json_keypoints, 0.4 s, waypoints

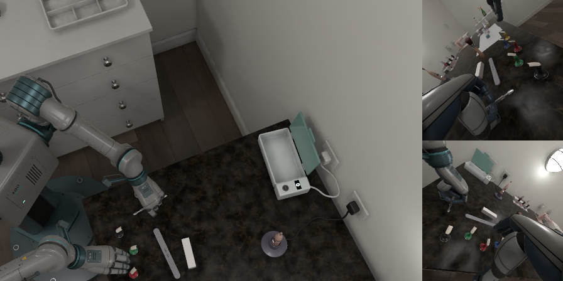R 458 -90 135, 0 0 -100, 88 47 0, 93, tips 15 -10 122, 21 103 119, 4 105 123, -13 105 119, -28 102 98. L 469 120 32, 0 0 -100, -88 47 0, 0, tips 18 -38 104, 20 -54 102, 6 -33 76, -8 -29 69, -17 -31 61. Camera 817 -178 1571, -16 36 -92, 90 43 1
{"right": {"points": [457.6, -89.8, 254.5, 407.8, -116.4, 134.5, 507.5, -63.0, 134.5], "thumb": [14.8, -9.8, 122.0], "index": [21.3, 103.4, 119.1], "middle": [3.9, 105.1, 122.9], "ring": [-12.5, 105.4, 119.5], "little": [-28.4, 101.5, 98.4]}, "left": {"points": [469.5, 119.9, 152.0, 460.4, 124.7, 32.0, 478.1, 115.4, 32.0], "thumb": [17.8, -38.2, 103.9], "index": [20.1, -54.1, 102.3], "middle": [6.5, -32.8, 75.7], "ring": [-8.0, -29.5, 68.9], "little": [-16.9, -31.1, 60.8]}}

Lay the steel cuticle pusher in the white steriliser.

{"right": {"points": [457.7, -89.9, 254.3, 407.9, -116.5, 134.3, 507.6, -63.1, 134.4], "thumb": [14.8, -9.7, 122.0]}, "left": {"points": [469.9, 121.1, 155.3, 460.7, 124.9, 35.3, 478.5, 115.6, 35.3], "thumb": [18.3, -40.6, 102.0], "index": [20.4, -51.8, 101.0], "middle": [6.4, -32.8, 75.5], "ring": [-8.2, -29.4, 67.6], "little": [-16.1, -31.3, 61.3]}}
